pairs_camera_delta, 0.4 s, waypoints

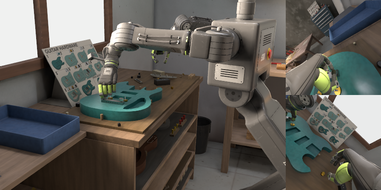R 93 -177 1653, -1 96 29, -96 -10 27, 27, tips 15 26 124, 24 68 125, 6 68 125, -10 40 66, -21 39 60. L -166 17 1399, -1 96 29, 16 -28 95, 6, tips 18 -31 106, 18 -61 108, 7 -44 72, -10 -41 64, -21 -40 58. Base. Camera 496, 1 -96 -29

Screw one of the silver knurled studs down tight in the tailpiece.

R: position x=+0 y=+0 z=+0 grip=+1 thumb thumb_x=+0 thumb_y=+0 thumb_z=+0 index index_x=+0 index_y=+0 index_z=+0 middle middle_x=+0 middle_y=+0 middle_z=+0 ring ring_x=+0 ring_y=+0 ring_z=-1 little little_x=+0 little_y=+0 little_z=+0 | L: position x=-3 y=+1 z=-2 rotation rx=-0.3 ry=+47.5 rz=+14.4 grip=-6 thumb thumb_x=+0 thumb_y=-2 thumb_z=-1 index index_x=+1 index_y=+5 index_z=-2 middle middle_x=+0 middle_y=+0 middle_z=-2 ring ring_x=+0 ring_y=+0 ring_z=-2 little little_x=+0 little_y=+0 little_z=-2 | base forward=+0 left=+0 turn_left=+0.0
